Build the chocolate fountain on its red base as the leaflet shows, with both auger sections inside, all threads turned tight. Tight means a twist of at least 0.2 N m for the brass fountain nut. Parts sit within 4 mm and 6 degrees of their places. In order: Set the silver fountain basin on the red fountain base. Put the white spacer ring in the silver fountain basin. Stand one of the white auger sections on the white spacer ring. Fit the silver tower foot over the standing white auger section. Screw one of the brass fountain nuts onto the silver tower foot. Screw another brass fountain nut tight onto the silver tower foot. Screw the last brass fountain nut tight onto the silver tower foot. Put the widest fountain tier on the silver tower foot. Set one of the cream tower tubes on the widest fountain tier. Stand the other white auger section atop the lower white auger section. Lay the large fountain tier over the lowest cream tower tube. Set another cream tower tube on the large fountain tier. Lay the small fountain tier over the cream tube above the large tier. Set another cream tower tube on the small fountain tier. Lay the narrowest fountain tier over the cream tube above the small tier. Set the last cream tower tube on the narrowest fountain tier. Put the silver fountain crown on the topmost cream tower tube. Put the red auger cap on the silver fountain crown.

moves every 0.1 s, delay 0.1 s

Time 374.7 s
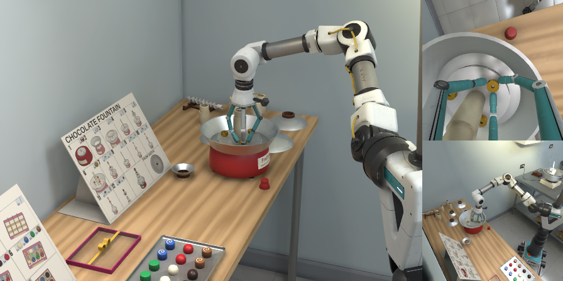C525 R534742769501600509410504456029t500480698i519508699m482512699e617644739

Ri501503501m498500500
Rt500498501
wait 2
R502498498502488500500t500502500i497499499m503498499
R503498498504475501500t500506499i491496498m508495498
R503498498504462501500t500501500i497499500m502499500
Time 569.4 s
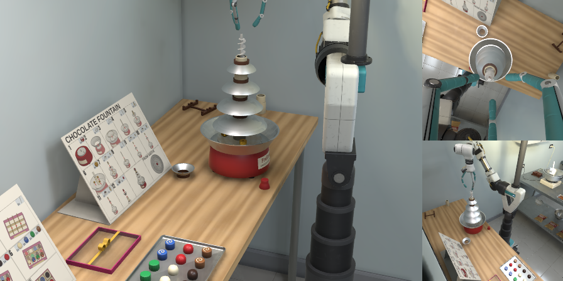C525 R532643786500600502545498590061t500463699i532518699m468518699e609590824

R514501560505498498500
R516516568506498497500
R516528571506498497500e523529526
R516540569506498497500e526527522
R515547566506498497500e529524517
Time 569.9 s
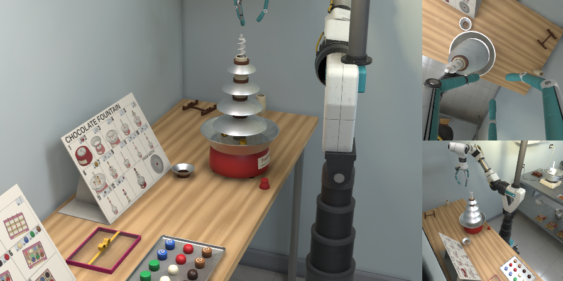C525 R537647810503600507542492590061t500463699i532518699m468518699e615598833

R515553562507498498500e528520512
R514556561507498498500e526523513
R514559560506498498500e522530517
R514560559506498498500
R514561559505498498500
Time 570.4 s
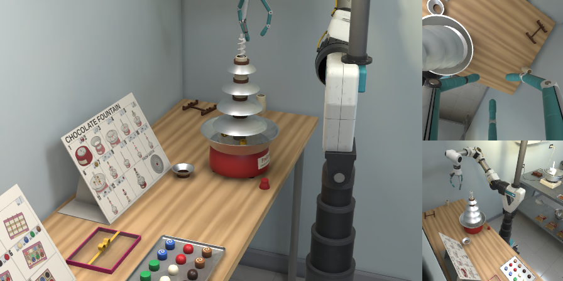C525 R542668836506599515540484591061t500463699i532518699m468518699e625606838

R514561559506498498500
R514560558506498498500
R513560558506498498500
R513560558506498498500
R513560558506498498500
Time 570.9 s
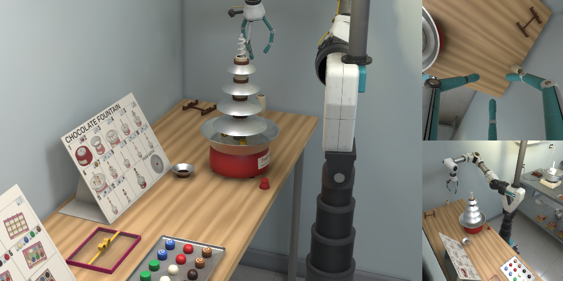C525 R547692860508597521537478590061t500463699i532518699m468518699e631621846

R514560558506498498500
R514561558506498498500
R514561559506498498500
R514561559506498498500
R514560560505498498500
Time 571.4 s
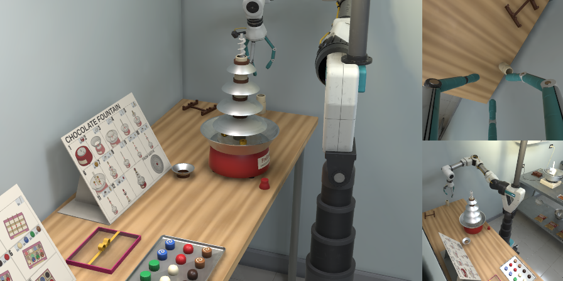C525 R552716883510596528534471589061t500463699i532518699m468518699e632629849

R514559559505498498500
R513555554505498498500
R512549548505498498500
R510538537504498499500
R507527526
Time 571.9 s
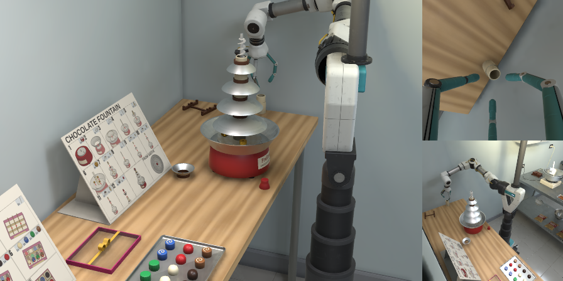C525 R557738905512594533531465588061t500463699i532518699m468518699e628637853

R505515515503499500500
hold
hold
hold
hold
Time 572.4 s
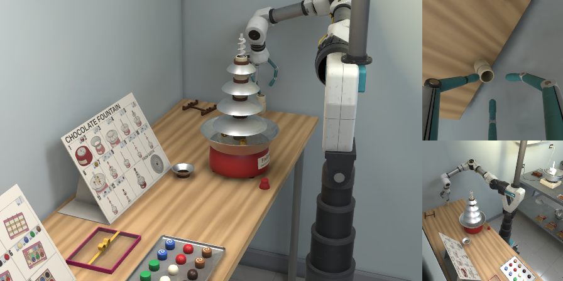C525 R558743911512593536530462588061t500463699i532518699m468518699e626640854

R500503498
R500509498
R499519498
R499527499
R500533499
R500536499
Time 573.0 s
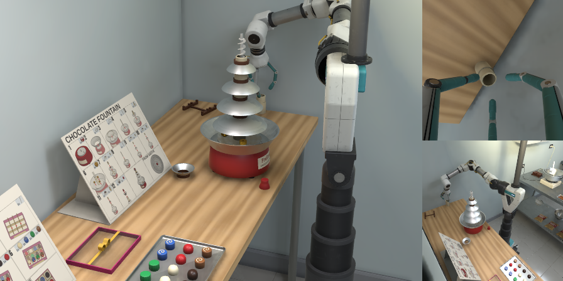C525 R558748911512593536530462588061t500463699i532518699m468518699e625643855

R500533499
R501528499500500500500
R501519498
R501512498
hold
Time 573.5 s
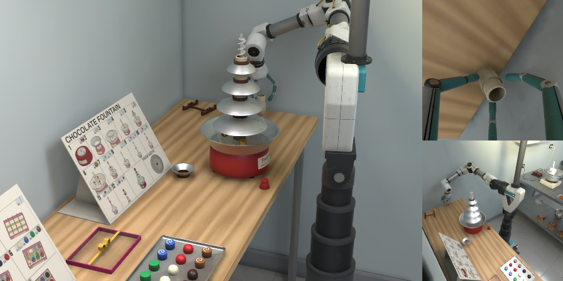C525 R557761911512593535530463588061t500463699i532518699m468518699e622649857

hold
hold
hold
Rt500503500i498499500m502499500
Rt500508500i493496500m507496500
Rt500512500i490495500m510495500
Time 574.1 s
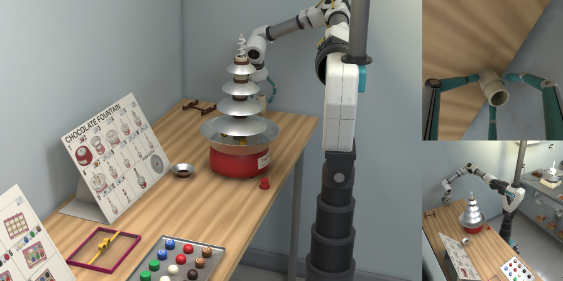C525 R557763911512593535530463588059t500465699i531518699m469518699e621650857

Rt500510500i490495500m510495500
Rt500505499i494497499m506497499
Rt500511496i486491495m514491495
Rt500518494i476486491m524486491
Rt500519494i475486491m525486491
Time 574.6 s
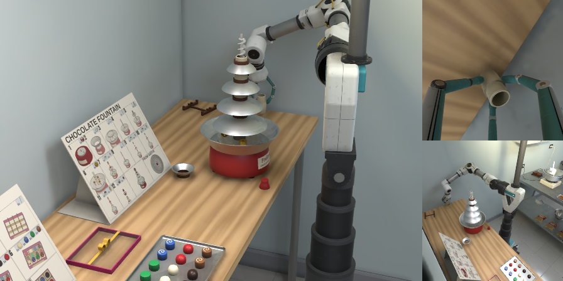C525 R557763911512593535530463588041t500474699i524513699m476514699e621650857

hold
hold
Rt500517495
hold
R500498499
Ri475488491
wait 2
R501494498
R501489498
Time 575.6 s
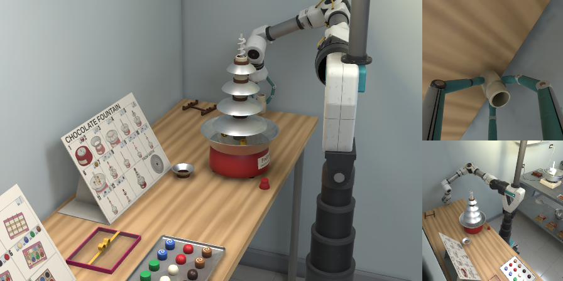C525 R557763911512593535530463588040t500475698i523513699m476514699e621650857

R501480498
R500472497
R499462493500498500500
R498455486500495500500
R497449476500491500500
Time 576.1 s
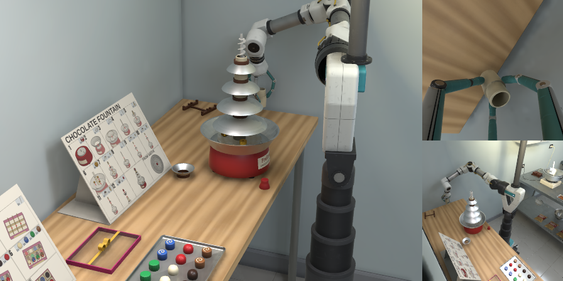C525 R557754910512593536529462588040t500475698i523513699m476514699e623646856

R495447466500488500500t500516496i474489492m526486491
R494445457500484500500
R493444451499482500500e522469484
R493443447499480500500
R492443445499479500500
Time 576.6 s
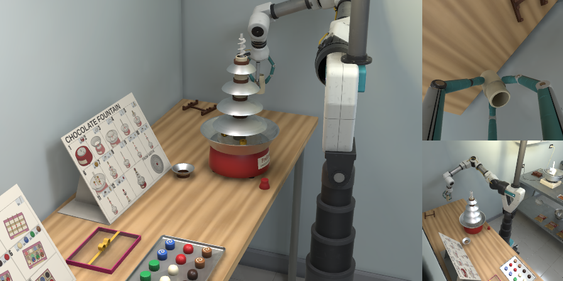C525 R554734897505593537512462592040t500475698i523514699m476513699e630632851

R492444445500479499500
R492444445500479499500
R492444445500479500500
R492443445499479500500i474488491m527487491
R492443445499479500500
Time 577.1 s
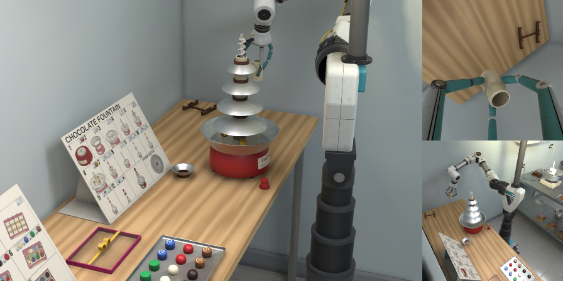C525 R550710874493593537484462591040t500475698i523514699m476514699e641620842

R492443445499479499500
R491444446500479500500
R492444446500479500500
R492444446500479500500
R492443446499479500500
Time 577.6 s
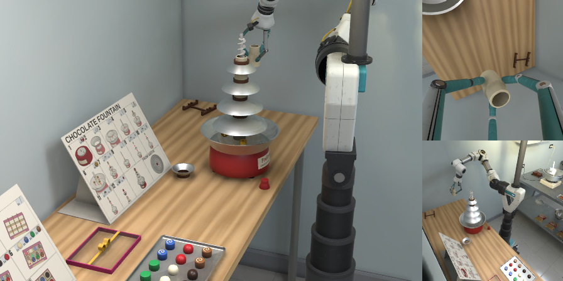C525 R546691856484593534461462584040t500475698i523514699m476514699e646616837

R491443446499479499500
R491443446499479499500
R491444446500479500500
R491444446500479500500
R491444446500479500500
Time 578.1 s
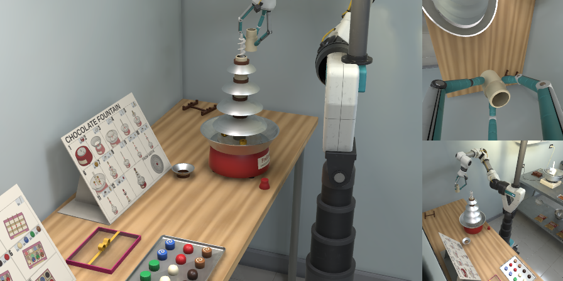C525 R542670835476593529439463570040t500475698i523514699m476514699e645612835

R491443446499479500500e490481491
R491443446499479500500e490479488
R491444446499479500500t500515496i473489491m527488490
R491446445500479500500
R490450444500478500500e480484494
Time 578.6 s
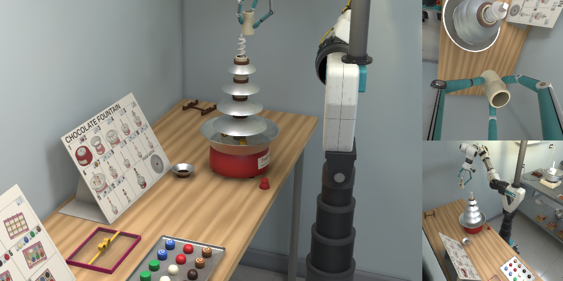C525 R538648814469593521422463551040t500475698i523514699m476514699e641603830

R489458443500477500500e476488500
R489469442499476500500
R490482444499477500500
R491493449499479500500e479497505
R493500458499484500500e479503510
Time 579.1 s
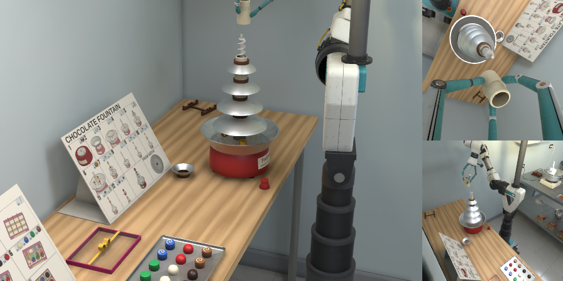C525 R533635792465593511411463526040t500475698i523514699m476514699e633596827

R495504469499488500500e482506512
R497504481
R499502490500496501500
hold
hold
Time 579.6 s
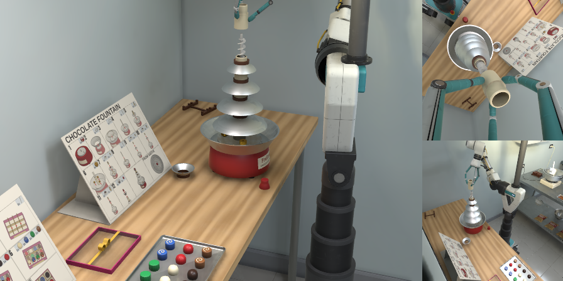C525 R532637783463593506408463514040t500475698i523514699m476514699e626596828

hold
hold
hold
R502499498
R502500498i473490491m528488490
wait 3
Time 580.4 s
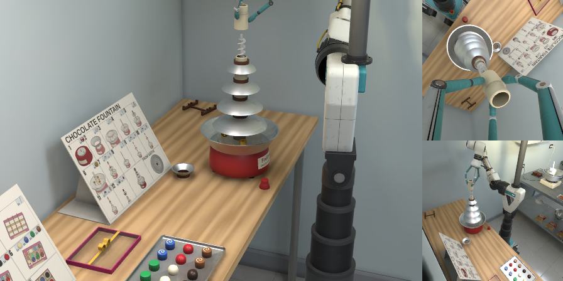C525 R532637782463593506408463513040t500475698i523514699m477514699e626596828

R501500498
R502503498500500499500
R502510498
R503517498499500498500
R502524499
R502530499
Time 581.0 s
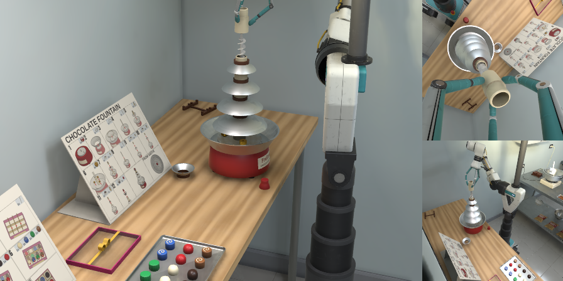C525 R532640782464593505408464513040t500475698i523514699m477514699e626597829

R501534499
R501537498
R501537498t500514497i472490491m528489490
R502535498
R502529498
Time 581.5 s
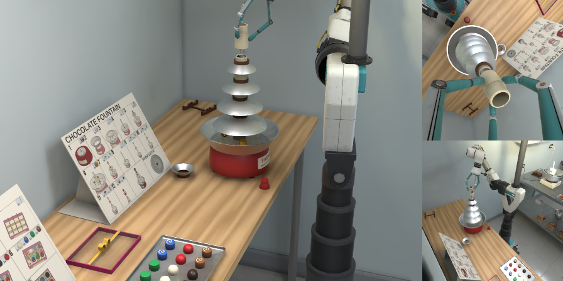C525 R532654782465594505407465514040t500475698i523514699m477514699e625601833

R502522498
R501515498
R501512498
R501508498
R501506498
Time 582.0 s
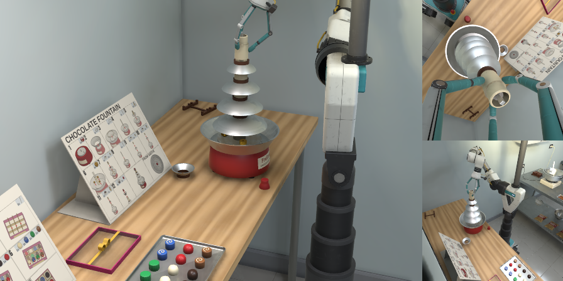C525 R532662782465594505407465514040t500476698i523514699m476514699e624604836

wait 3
Rt500510497i479492493m521491493
Rt500503499i493497498m507497498
Rt500499500i501500500m499500500
Rt500499500i501500500m499500500
Rt500498500i501501500m499501500
Rt500498500i501501500m499501500
Rt500493500i505503500m496503500
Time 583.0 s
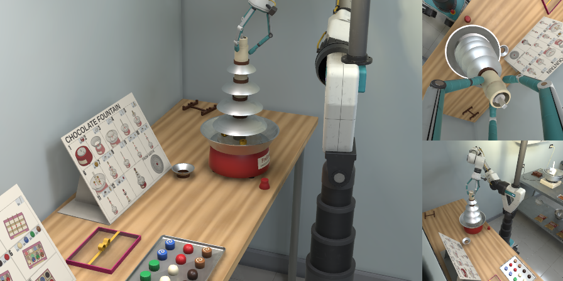C525 R532664782465594505407465514045t500473699i525516699m474516699e624604837

Rt500492500i506503500m494503500
Rt500493501m496502501
Ri502500501
hold
Rm500499500
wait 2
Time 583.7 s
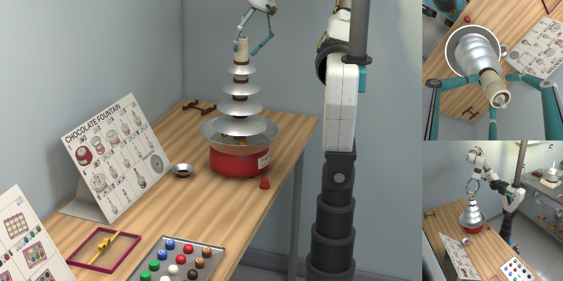C525 R532664782465594505407465514060t500464700i531518700m469518700e624604837

R501494499
R501488499
R501477499
R501468498
R501462498
R501460498
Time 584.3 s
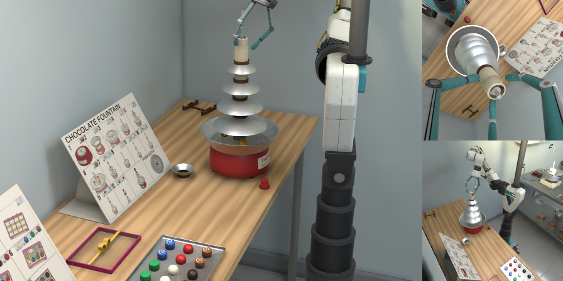C525 R532657783465594505407465514060t500464700i531518700m469518700e625603835

R501466498
R501473498
R501483498
hold
hold
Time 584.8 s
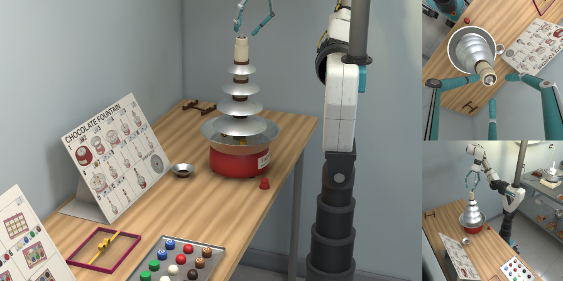C525 R532646782465594505407465514060t500464700i531518700m469518700e625599832

hold
hold
R501493498t500495500i505503500m495503500e504500499
R501485498t500489500i510506500m491506500
R501472498t500485500i514508500m487508500
R501460498
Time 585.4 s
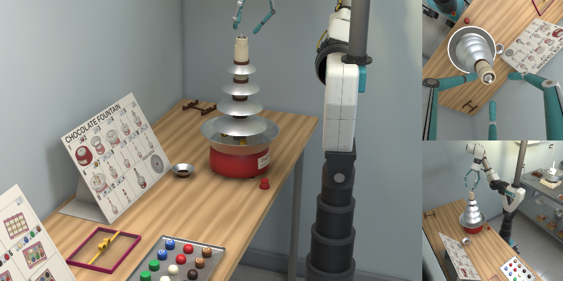C525 R532644782465594505407465514075t500456700i538522700m462522700e626598831

R501452498
R501450498
R501456498
R501466498e496494495
R501479498e496499500
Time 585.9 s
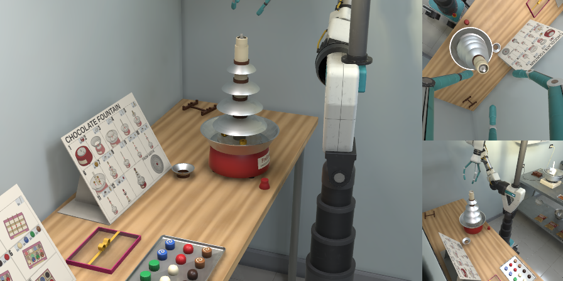C525 R532627782465594505407465514092t500448700i546526700m455526700e625593826

hold
hold
hold
hold
hold
B499500503
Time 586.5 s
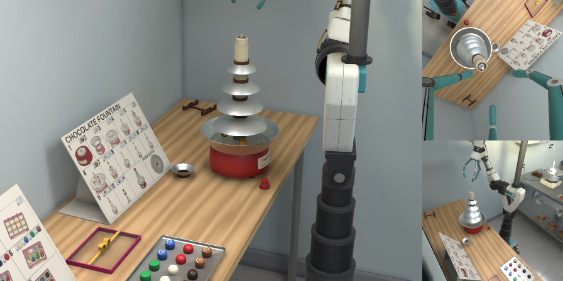C525 R532623782465594505407465514092t500448700i546526700m455526700e624592825

B495497510
B490492521
B484487533
B479483544
B475479554
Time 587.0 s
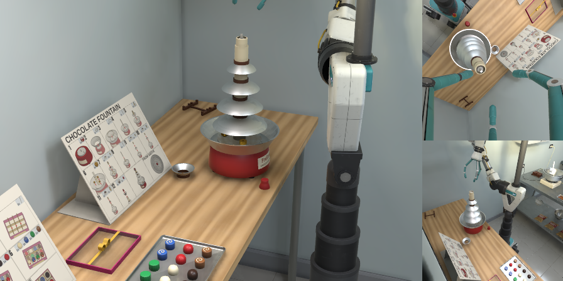C525 R533623779465594502407465507092t500448700i546526700m455526700e622592828

B472475563
B469473570
B466471575
B464470578
B464468580
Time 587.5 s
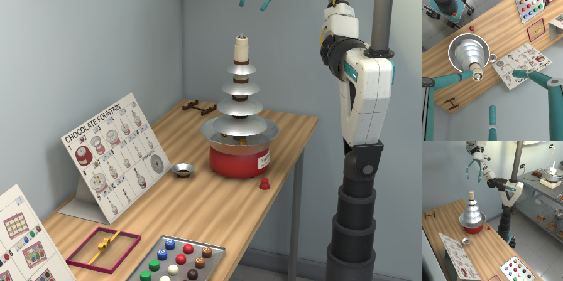C525 R535623772465594494408465484092t500448700i546526700m455526700e611592841

B464468581
B464469579
B466470576
B468472570
B471475564
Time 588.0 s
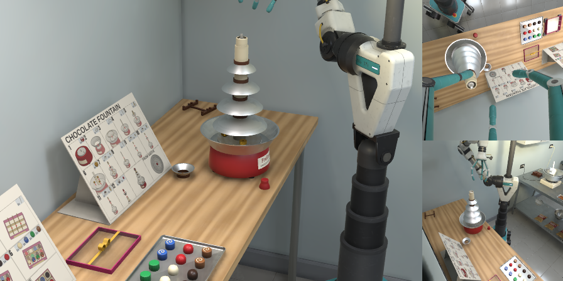C525 R541623765468594484416465458092t500448700i546526700m455526700e594592851

B475479556
B479483546
B483487535
B489491525
B494495513
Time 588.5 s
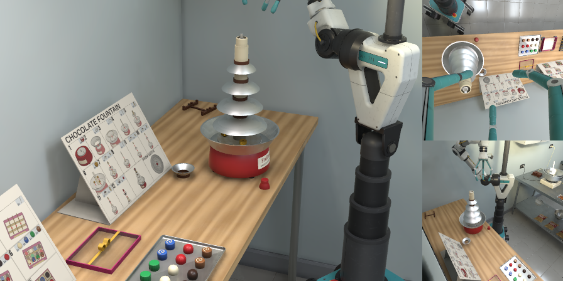C525 R545623761472594479425465444092t500448700i546526700m455526700e581592855

hold
hold
hold
hold
hold
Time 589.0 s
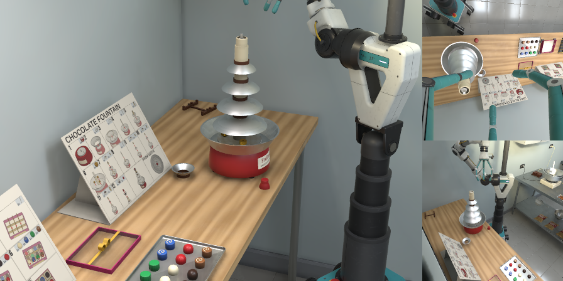C525 R546623760472594478426465443092t500448700i546526700m455526700e580591855

R497505501500502499500
R493512501500505499500
R484525500500509497500
R475537501500513496500
R466550501501517494500
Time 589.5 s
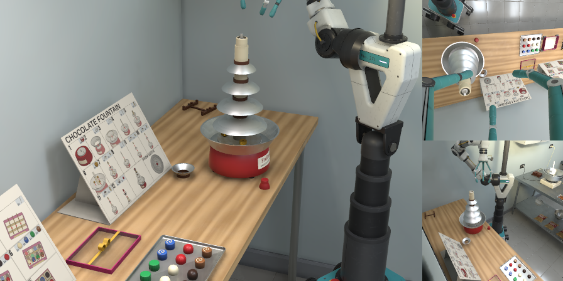C525 R543628760473594480422466448092t500448700i546526700m455526700e578592856

R460560502501520493500
R456566502501523493500
R454569502500524493500
R454569502500524493500
R454570503500524492500e472510489
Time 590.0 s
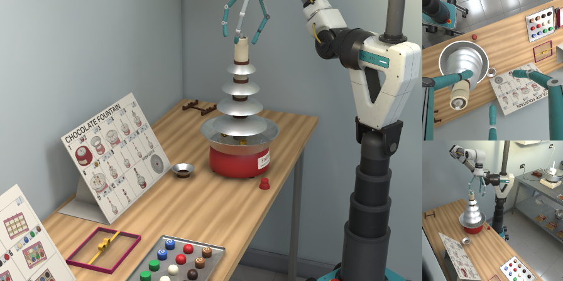C525 R526652761478597488408475471092t500448700i546526700m455526700e570596854

R454570503501524492500
R454570503501524493500
R454570503501524493500
R454570504500524493500
R456571504500523493500
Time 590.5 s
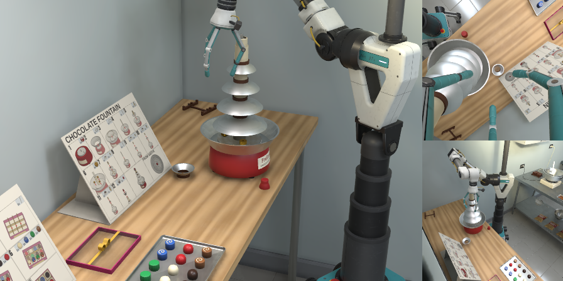C525 R508679763486599495401486502092t500448700i546526700m455526700e559598847

R458572504500522494500
R462574503501520494500
R465576503501518495500
R468577503500516496500
R471579503500515496500
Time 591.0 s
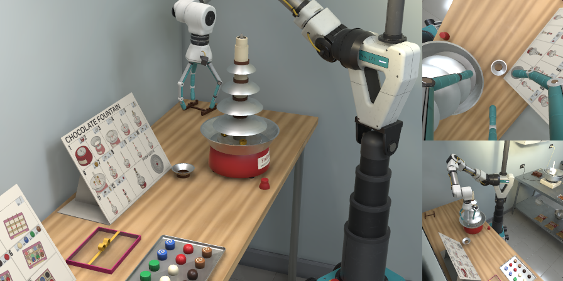C525 R492711764495600500405496531092t500448700i546526700m455526700e542608835

R474579502500513497500e466534476
R478579502500512497500e467536475
R483574501500509498500
R489566501500507499500
R494552501
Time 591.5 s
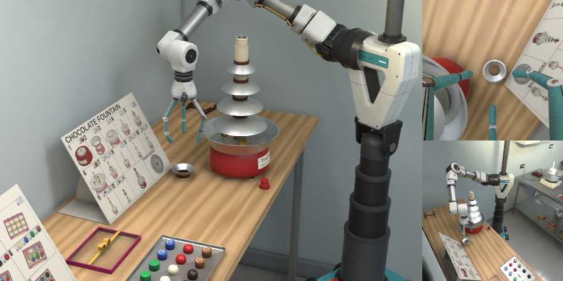C525 R484739765500600501411500545092t500448700i546526700m455526700e531618826

R498537501
R500522500
hold
hold
R502500500
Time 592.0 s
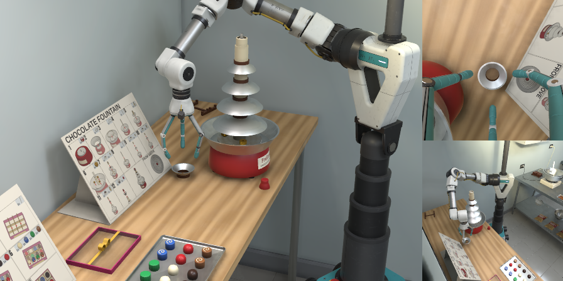C525 R482751765500600501412500547092t500448700i546526700m455526700e527625822

hold
hold
R502503500
R502508499
R502518498
R502527498499500500500
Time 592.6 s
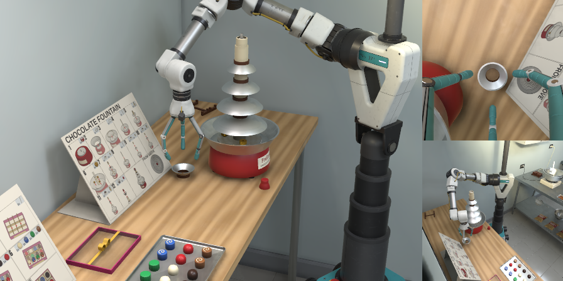C525 R482753765500600500412500547092t500448700i546526700m455526700e526625822

R502533498
R502536499
R502532500
R502527500
R502518500
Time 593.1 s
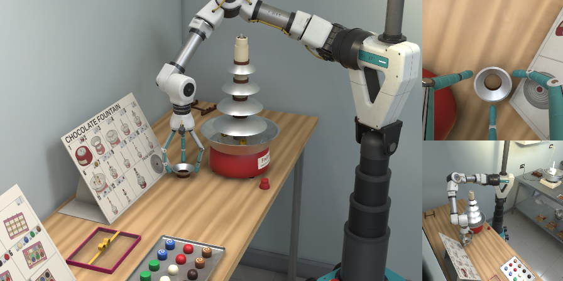C525 R482766765500600500412500547092t500448700i546526700m455526700e523632819

R502511500
R502506500
hold
hold
hold
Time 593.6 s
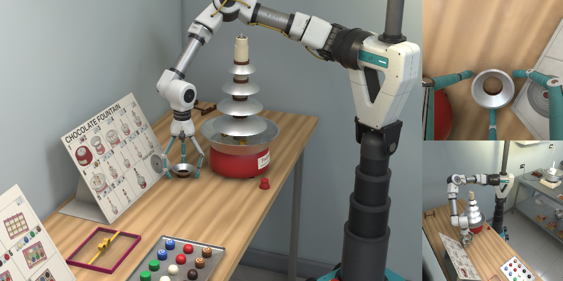C525 R482770765500600499412500547092t500448700i546526700m455526700e522635818

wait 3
R501498500
hold
hold
Rt500506500i495497500m505497500
Rt500511500i491494500m509494500
Rt500512500i490494500m510494500
Rt500512500i490494500m510494500
Rt500512500i489494500m511494500
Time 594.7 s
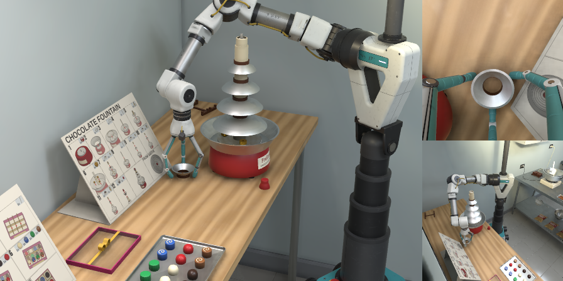C525 R482770765500600499412500547072t500458700i538521700m463521700e522635818

Rt500512500i489494500m511494500
Rt500505500i490494500m510494500
Ri498499499m502499499
Rt500506498i492496497m508495497
Rt500512496i486493495m514493495
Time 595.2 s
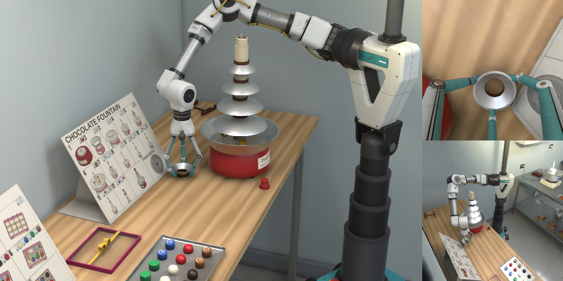C525 R482770765500600499412500547049t500470700i527515700m473515700e522635818

Rt500514496i482491495m518491495
hold
Rt500509498m516491496
hold
Rm516492496
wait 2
R502494500
R502489500
R502481500
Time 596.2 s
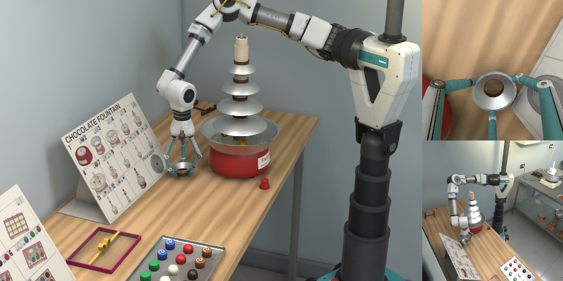C525 R482770765500600499412500547042t500474698i525514698m476514698e522635818

R502473500
R501462500
R502452500
R503443500
R506436501
